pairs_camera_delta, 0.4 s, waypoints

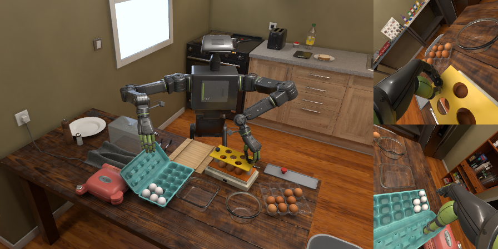R -183 96 1489, 1 86 52, 29 49 -82, 96, tips 15 -12 123, 21 106 124, 4 106 125, -13 107 122, -28 104 102. L 340 190 1589, 0 86 50, -67 -37 65, 19, tips 16 -29 124, 24 -64 125, 6 -62 125, -10 -43 56, -22 -42 51. Base. Camera 1910, 1 -86 -52

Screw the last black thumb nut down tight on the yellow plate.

R: position x=+0 y=+0 z=+0 rotation rx=+0.0 ry=+0.0 rz=+0.0 | L: position x=+1 y=+2 z=+2 rotation rx=+0.1 ry=+38.7 rz=+23.6 grip=-15 thumb thumb_x=+1 thumb_y=-16 thumb_z=-5 index index_x=-1 index_y=+10 index_z=-3 middle middle_x=+0 middle_y=+3 middle_z=-1 ring ring_x=+0 ring_y=+0 ring_z=+1 little little_x=+0 little_y=+0 little_z=+0 | base forward=+0 left=+0 turn_left=+0.0
